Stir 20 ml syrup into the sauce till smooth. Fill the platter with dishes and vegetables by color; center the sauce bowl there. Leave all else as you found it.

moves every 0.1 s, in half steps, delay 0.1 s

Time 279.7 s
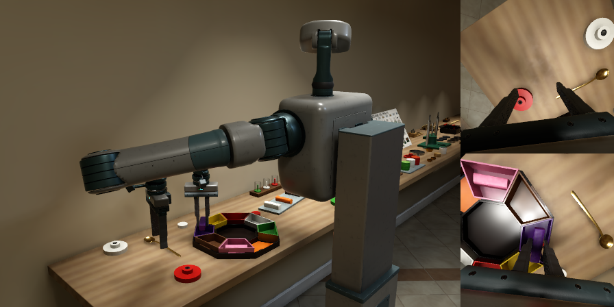C515 R470673634500600500400500501024e542600680 L437660575500600500460500592095e420572494

hold
hold
hold
R504496502
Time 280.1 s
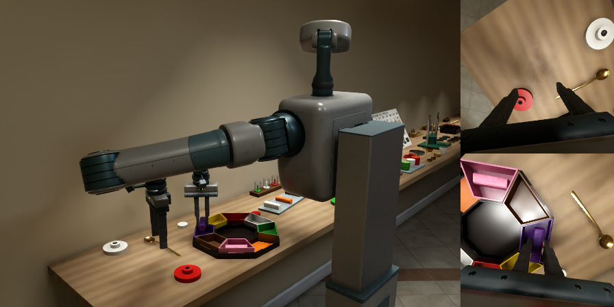C515 R470673634501600500400501501024e542600679 L436660574501600500460501592095e420572494

hold
hold
hold
R503510500
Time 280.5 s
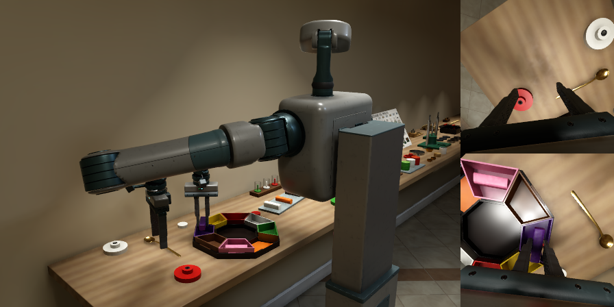C515 R470673634500600500400500501024e542600680 L437660574501600500460501592095e420572494

R504524502
R506540501
R503546500
R504544499
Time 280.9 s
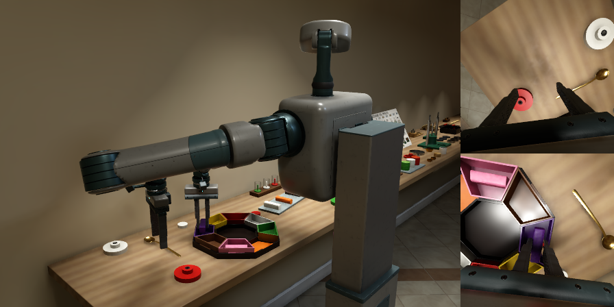C515 R470677634501600500400501501024e542603679 L437660574501600500460500592095e420572494

R503536500
R503524500
hold
hold
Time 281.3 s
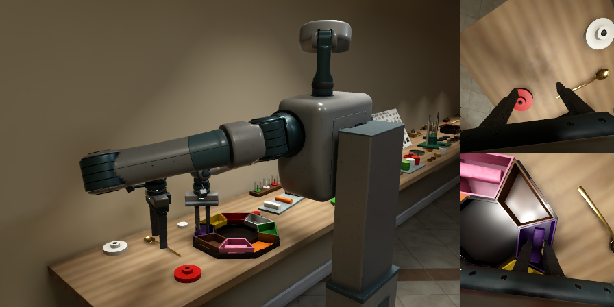C515 R470683634501600500400501501024e543605678 L437660574501600500460500592095e420572494

hold
R504498499500500500510
R503498500500500500504
hold
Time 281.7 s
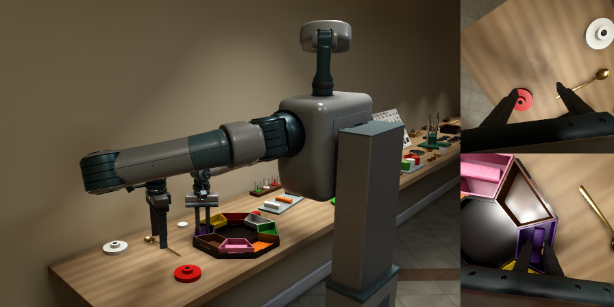C515 R471683634501600500400501501034e543605678 L437660574501600500460500592095e420572494

R502498499
R502494499
R502472499
R503446500
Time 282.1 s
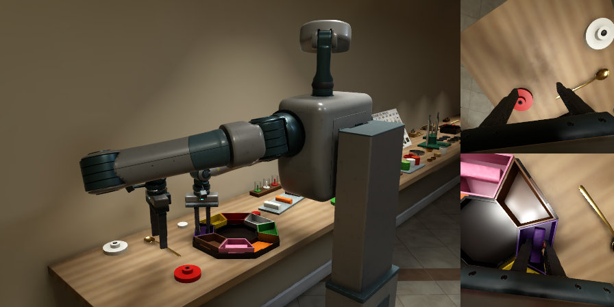C515 R470683634501600500400501501028e543605678 L436660574501600500460501592095e420572494

R510410507
R520388517500502500503
R534400532500514500500
R550430550500528500500
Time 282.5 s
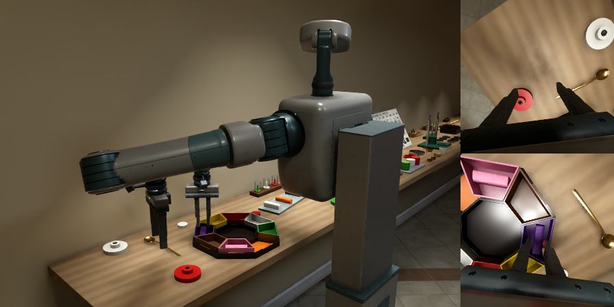C515 R472669636500600500400500502031e544596683 L436660574501600500460500592095e420572494

R574466572500544500500
R594486595500556500500
R610498610499564498500
R618502617499566498500
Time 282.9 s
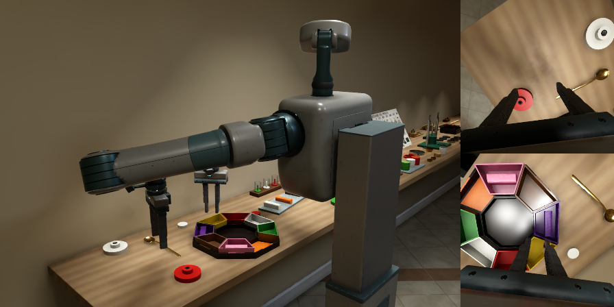C515 R484663648500600500404500527031e559596695 L436660574501600500460500592095e420572494

R622502619499568498500
R622502619500568500500
R622502619500568500500
R622502619502568499500
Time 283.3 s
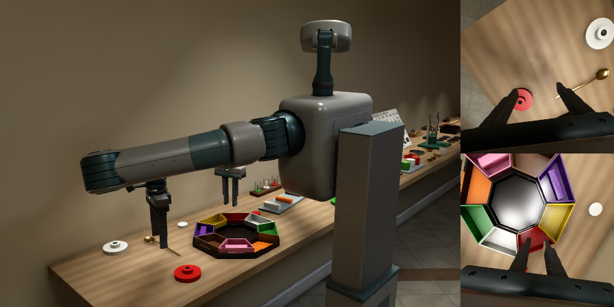C515 R504663668500600500422500562031e585596704 L437660574501600500460500592095e420572494

R623504620502568499500
R621502622502568499500
R621504622500568500500
R620502620500568500500
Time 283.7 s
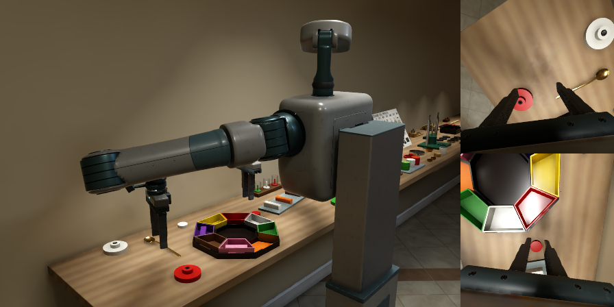C515 R524664688500600500452500588031e610593708 L437660574501600500460500592095e420572494

R622502619500568500500
R620502620502568499500
R621502622502568499500
R620502620502568499500
